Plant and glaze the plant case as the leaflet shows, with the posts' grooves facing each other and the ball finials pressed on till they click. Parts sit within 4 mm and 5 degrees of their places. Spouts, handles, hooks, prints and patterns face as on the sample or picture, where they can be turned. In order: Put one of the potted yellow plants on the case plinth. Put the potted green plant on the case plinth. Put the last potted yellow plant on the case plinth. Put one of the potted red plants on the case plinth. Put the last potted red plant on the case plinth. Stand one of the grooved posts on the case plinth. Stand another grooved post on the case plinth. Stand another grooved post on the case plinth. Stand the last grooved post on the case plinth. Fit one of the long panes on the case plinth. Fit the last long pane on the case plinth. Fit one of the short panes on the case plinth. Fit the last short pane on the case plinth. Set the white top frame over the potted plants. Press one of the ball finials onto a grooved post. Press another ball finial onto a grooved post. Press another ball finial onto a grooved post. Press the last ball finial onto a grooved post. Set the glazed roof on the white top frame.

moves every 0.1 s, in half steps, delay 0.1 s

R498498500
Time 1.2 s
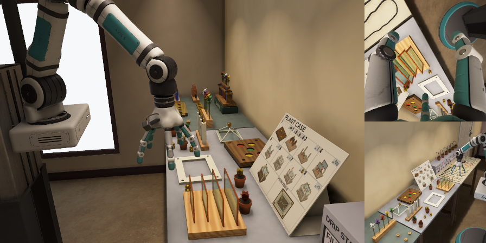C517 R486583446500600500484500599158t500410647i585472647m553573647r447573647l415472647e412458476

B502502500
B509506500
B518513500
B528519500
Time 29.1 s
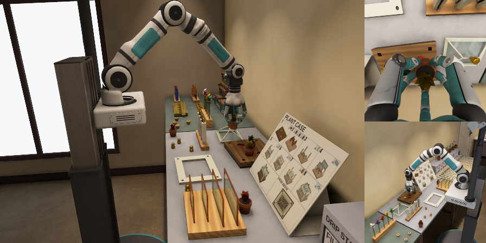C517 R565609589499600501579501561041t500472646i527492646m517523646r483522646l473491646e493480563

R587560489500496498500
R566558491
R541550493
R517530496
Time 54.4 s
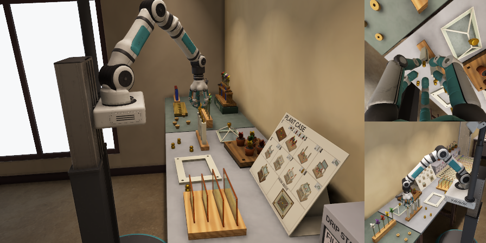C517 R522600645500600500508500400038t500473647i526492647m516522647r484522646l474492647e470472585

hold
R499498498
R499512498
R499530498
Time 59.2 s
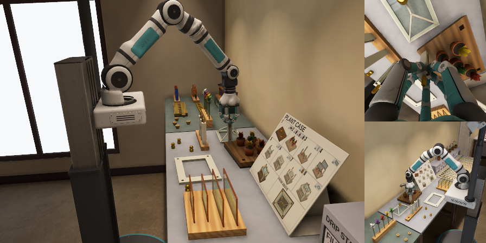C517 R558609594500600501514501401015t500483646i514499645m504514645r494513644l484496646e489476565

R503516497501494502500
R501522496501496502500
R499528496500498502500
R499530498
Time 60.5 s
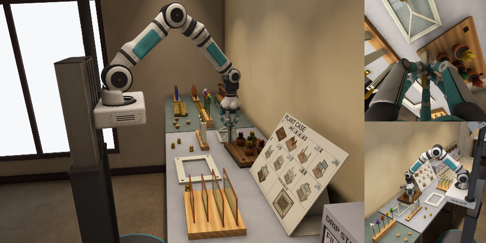C517 R559613594498600501518501402018t500482647i515499646m505515645r493514645l483495647e492480566

Rt500500499i500500499m500500499r500500499l500500499
Rt500498499i502499499m501501499r499501499l498500499
Rt500494500i507496500m505504500r496504500l494498500
Rt500493500i508494501m507504501r495504501l493497500
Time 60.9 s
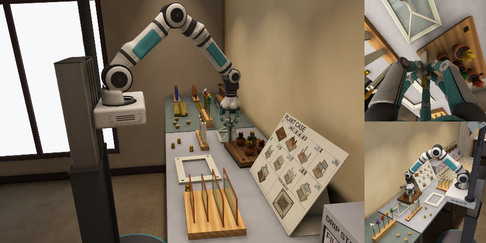C517 R559614594498600501518501402021t500480646i517499645m506517645r491516645l481495646e492480566

Rt500496500i506494501m507503501l496498500
R499494498t500499500m505502501r497502501l498499500
R499474498r498501501l500500501
R496450499i500500501
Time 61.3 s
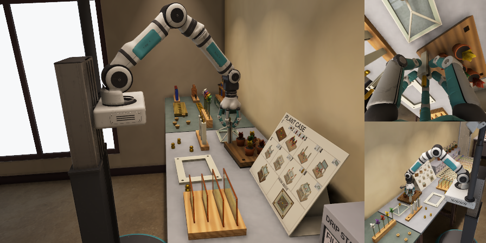C517 R559614594498600501518501402033t500474646i524493646m513520646r487520646l476493646e492480566

R488428509m501500500
R474422523500502500500t500499500i501499500m502501500r498502500l499499500
R456442541500506500500
R437468557500508500500
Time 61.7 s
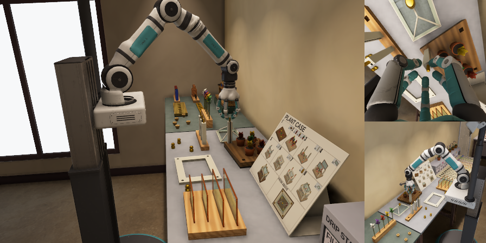C517 R556600596499600501517501401035t500474646i525492647m515521646r485520647l476492647e485473564

R431488566500508500500i501500500
R429498568498506500500
R429504568498506500500
R429506568500508500500
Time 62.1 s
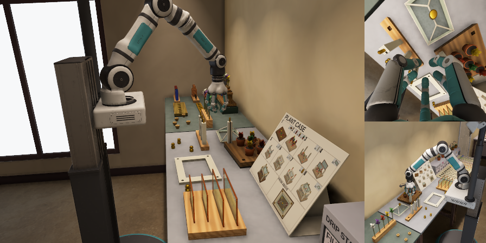C517 R543597610499600500512500401038t500473646i526492646m516522646r484522647l475492647e477468569

R429508566502508500500
R432508562500508498500
R446506549
R464504533500504500500
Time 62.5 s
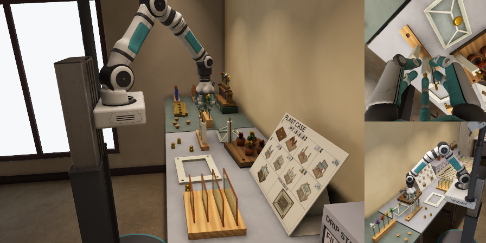C517 R528599625500600499506499400038t500473646i526492646m516522646r484522647l475492647e471467576

R482504514
R493500503
R499498498502500500500
hold
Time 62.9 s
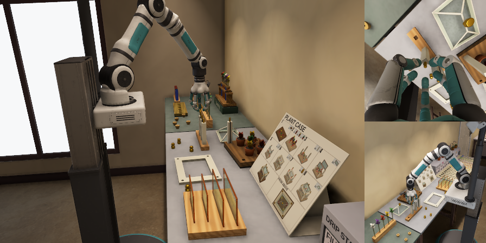C517 R523600630500600499504499400038t500473646i526492646m516522646r484522647l475492647e469468578

R499500498
R499512498502498500500
R499528496
R499546496
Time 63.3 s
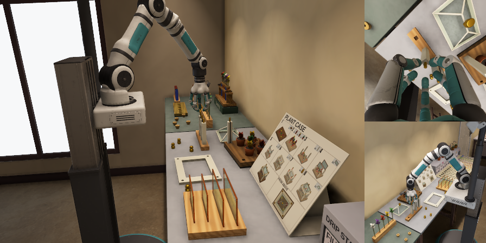C517 R523601630500600500505500400038t500473646i526492646m516522646r484522647l475492647e470468578

R499556498
R497550497
R497534497i499500500m499499500r501499500l502501500
R499516498t500504500i496501500m497496500r503496500l505502500
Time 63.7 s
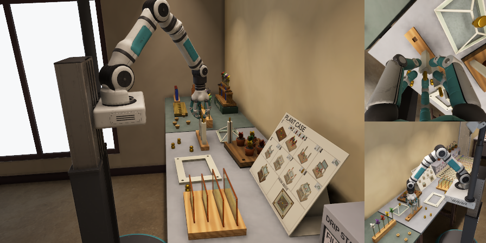C517 R523612630499600500505500400038t500473646i526492646m516522646r484522647l475492647e474473582

hold
Ri496501500m497496500r503496500l505502500
Rt500504500i496501500m497496500r503496500l505502500
Ri496501500m497496500r503496500l505502500
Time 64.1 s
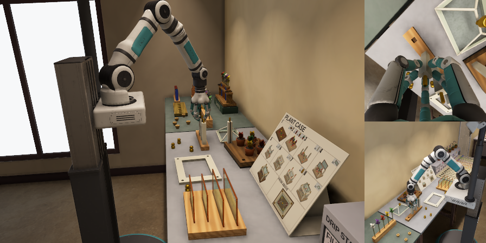C517 R523614630500600500505500400031t500477646i523493646m514519646r486519647l479493647e475474583

Rt500504501i496502500m497496500r503496500l506502500
Rt500504501i496502501m497496500r503495500l506502500
Rt500499500i498501500m500500499r500499499l501500499
Rt500514491i481506488m488483487r512482487l521506486
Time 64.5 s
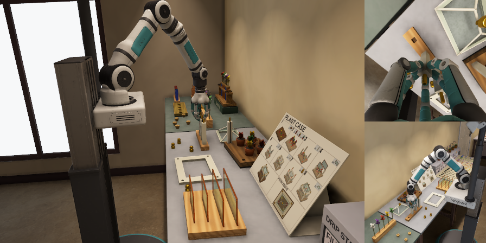C517 R523614630500600500505500400022t500480647i519494647m511515647r489515648l483495648e475474583

Rt500528480i464511469m478469469r523468468l537512467
Rt500536470i455514452m473462453r527462452l545514450
R499494498t500531477i461512463m479467465r522467464l541511461
R499476498t500526482i466510472m483472473r518471472l535509470
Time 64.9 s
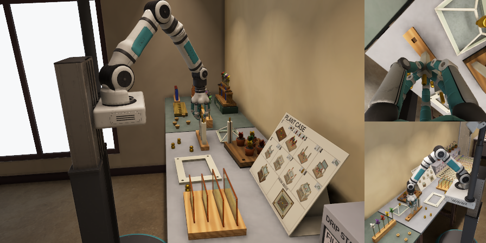C517 R523614630500600500505500400015t500481646i516495645m506513644r494513645l486497645e475474583

R500456498m483472474r517471473l534509471
R508434494
R524420487
R551424475500498500500
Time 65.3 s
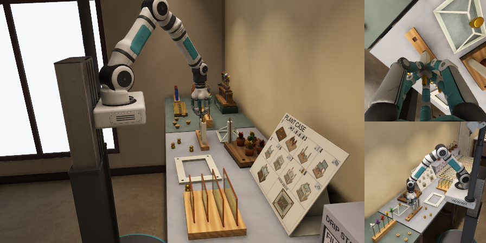C517 R524606629500600500505500400015t500482645i517496645m505513644r494513645l486497645e472470580

R578442467500496500500
R594468458500496500500t500529479i463511467m481469468r520468467l538510465
R601490456500496500500t500532476i460512462m479466463r522466462l541511460
R603500456500496500500
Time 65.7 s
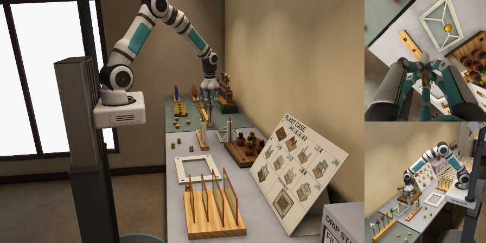C517 R539594623500600501507501400015t500482645i517496645m505513644r494513645l486497645e475469574

R603502456500496498500t500527482i465510471m483471472r518470471l536509469
R601510456500496498500t500525483i467510473m483472474r517471473l534509471
R599518455t500527481i465510470m482470471r519470470l536509468
R599524455500496498500
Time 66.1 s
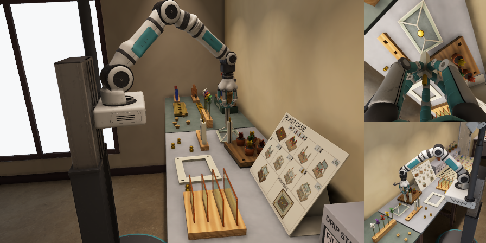C517 R561595614499600501510501401015t500482645i517496645m505513644r494513645l486497645e487477572

R600526457500496498500
R598528457500496498500
R594526458t500530478i461512465m480467466r521467465l540510463
R576520466500498498500t500533474i458513459m478465460r522465459l542511457
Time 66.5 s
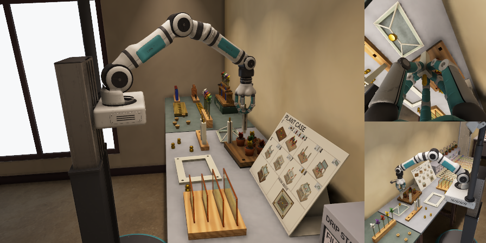C517 R583601605499600501513501401015t500482645i517496645m505513644r494513645l486497645e500491569

R553514475500498498500
R525506487499498498500t500530478i462511465m481468466r520467465l539510463
R505500495t500525483i467510473m484472474r517471473l534509471
hold
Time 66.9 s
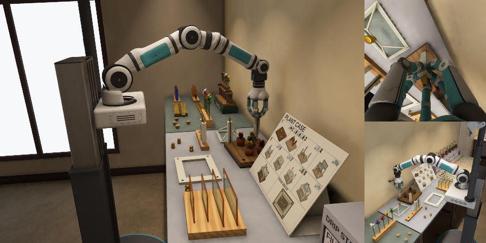C517 R596605600499600501514501401015t500482645i517496645m505513644r494513644l486497645e507502568

hold
R499504498
R499510496
R499512498
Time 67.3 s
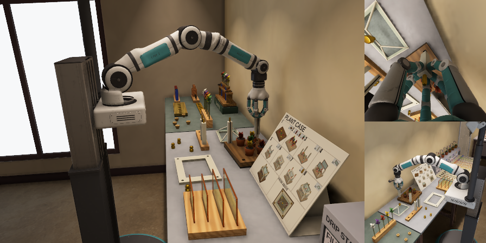C517 R596605600500600500515500401015t500482645i517496645m505513644r494513645l486497645e507502568

R497510497
R497510497
R497512497
R499516498502502500500
